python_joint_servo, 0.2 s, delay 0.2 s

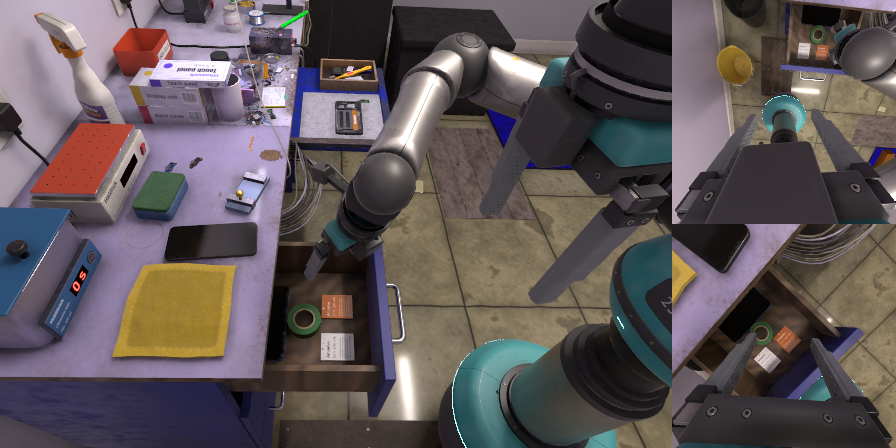R joints 99 46 -100 104 79 -91 -60, 451 -215 156, 18 -24 -95, -88 -47 -5, 80. L joints 141 9 -103 76 139 -99 65, 338 -29 423, 0 0 -100, 0 -100 0, 80. Torso joints 40. Camera 530 126 663, -15 -63 -77, -98 18 4
right.servo_j([1.721, 0.807, -1.744, 1.812, 1.373, -1.589, -1.051])
right.gripper.move(0.080)
left.servo_j([2.456, 0.166, -1.806, 1.335, 2.430, -1.727, 1.132])
left.gripper.move(0.080)
torso.move(0.040)

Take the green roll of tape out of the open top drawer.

right.servo_j([1.718, 0.811, -1.744, 1.817, 1.366, -1.575, -1.095])
left.servo_j([2.447, 0.167, -1.806, 1.352, 2.422, -1.712, 1.132])
left.gripper.move(0.071)
